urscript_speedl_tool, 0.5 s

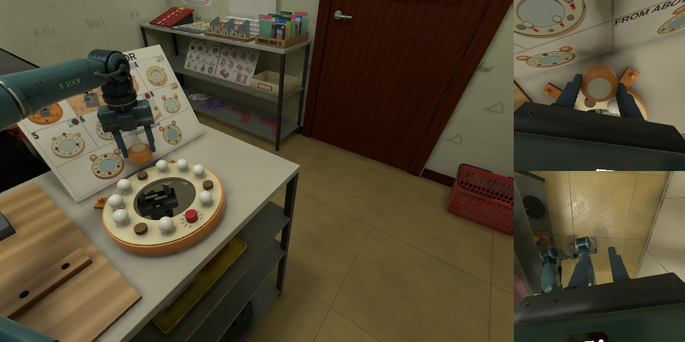R 386 291 95, 0 100 0, 93 0 -36, 30. L -307 367 541, 0 100 -1, 92 0 40, 56. Base. Head 17 39. Camera 448, 0 63 78, 100 0 0

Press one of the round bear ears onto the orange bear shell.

speedl(in_tool([0.000, 0.000, 0.000, 0.00, 0.00, 0.00]), a=5) # right
rq_move(185) # right
speedl(in_tool([0.013, 0.128, 0.027, 0.00, 0.00, 0.08]), a=5) # left
rq_move(148) # left
set_base([0.000, 0.000, 0.000])
set_head([0.00, 0.00])
